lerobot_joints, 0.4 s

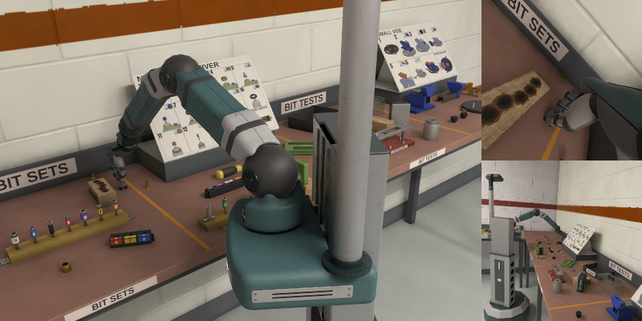R joints 52 57 73 14 0, 514 -553 42, 0 0 -100, 62 -78 0, 5, tips 15 34 124, 21 53 125, 4 55 125. Torso joints 755. Base. Camera 134 857 690, -2 -92 -40, -100 4 -4
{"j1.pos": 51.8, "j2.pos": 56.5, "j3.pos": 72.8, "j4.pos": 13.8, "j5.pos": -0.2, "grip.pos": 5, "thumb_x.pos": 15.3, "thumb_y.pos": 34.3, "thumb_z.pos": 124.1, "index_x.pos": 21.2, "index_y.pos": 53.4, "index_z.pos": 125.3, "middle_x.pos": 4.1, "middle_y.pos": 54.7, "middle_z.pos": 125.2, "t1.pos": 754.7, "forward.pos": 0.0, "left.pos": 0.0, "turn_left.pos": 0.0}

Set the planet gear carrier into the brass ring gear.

{"j1.pos": 51.9, "j2.pos": 56.3, "j3.pos": 72.8, "j4.pos": 14.0, "j5.pos": -0.3, "grip.pos": 0, "thumb_x.pos": 16.2, "thumb_y.pos": 42.7, "thumb_z.pos": 121.5, "index_x.pos": 20.9, "index_y.pos": 49.6, "index_z.pos": 122.8, "middle_x.pos": 4.2, "middle_y.pos": 52.1, "middle_z.pos": 122.9, "t1.pos": 754.8, "forward.pos": 0.0, "left.pos": 0.0, "turn_left.pos": 0.0}
